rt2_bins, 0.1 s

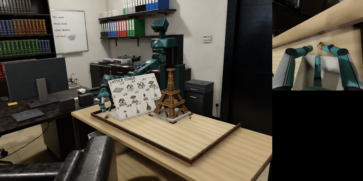R 755 69 73, 19 31 -93, -75 -57 -34, 33, tips 0 -25 152, 21 12 153, -21 12 152. Base. Camera 1550 1257 594, -66 -71 -26, -72 69 -4

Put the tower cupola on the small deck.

0 127 128 126 123 128 131 199 128 128 128 128 128 128 128 128 128 128 128 128
